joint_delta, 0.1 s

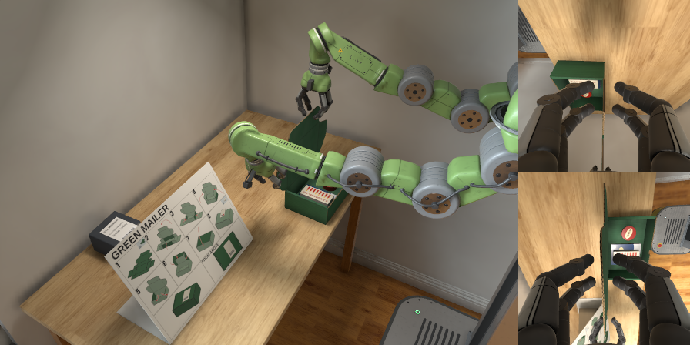R joints -13 49 49 19 117 150 -49, 661 -68 304, 5 0 -100, -100 1 -5, 25, tips 18 -20 147, 18 20 147, -18 21 147, -18 -20 147. L joints 12 45 36 21 159 136 -56, 663 197 201, -2 -50 -87, 100 -1 -1, 26, tips 19 21 147, 18 -21 147, -18 -21 147, -18 21 147. Torso joints 698. Base. Camera 143 1067 1042, 42 -65 -63, -84 -54 -1

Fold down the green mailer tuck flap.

R500497493508506493503490t500504500i500495500m500495500r500506500 Lt500499500i500500500m500500500r500500500 B500500500
